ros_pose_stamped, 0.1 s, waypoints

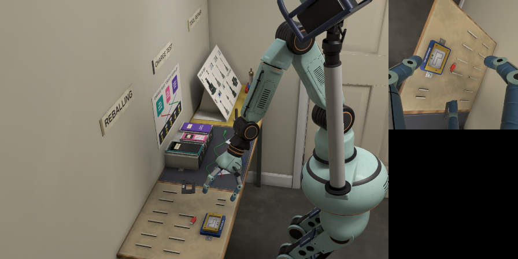R 293 381 947, 28 45 -85, 94 6 35, 113, tips 0 -65 147, 56 32 146, -56 32 147. Base. Camera -209 1445 1958, 40 -74 -54, -90 -44 -6
pose: {position: {x: 0.2930, y: 0.3811, z: 0.9467}, orientation: {x: -0.628, y: -0.727, z: -0.275, w: 0.042}}
gripper: {position: 0.1130}
thumb: {thumb_x: 0.0000, thumb_y: -0.0645, thumb_z: 0.1466}
index: {index_x: 0.0556, index_y: 0.0323, index_z: 0.1463}
middle: {middle_x: -0.0560, middle_y: 0.0324, middle_z: 0.1466}
base: {forward: 0.0000, left: 0.0000, turn_left: 0.000}

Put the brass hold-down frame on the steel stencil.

pose: {position: {x: 0.2908, y: 0.3801, z: 0.9500}, orientation: {x: -0.626, y: -0.721, z: -0.295, w: 0.041}}
gripper: {position: 0.1133}
thumb: {thumb_x: 0.0000, thumb_y: -0.0647, thumb_z: 0.1466}
index: {index_x: 0.0558, index_y: 0.0325, index_z: 0.1463}
middle: {middle_x: -0.0563, middle_y: 0.0321, middle_z: 0.1464}
base: {forward: 0.0000, left: 0.0001, turn_left: 0.000}
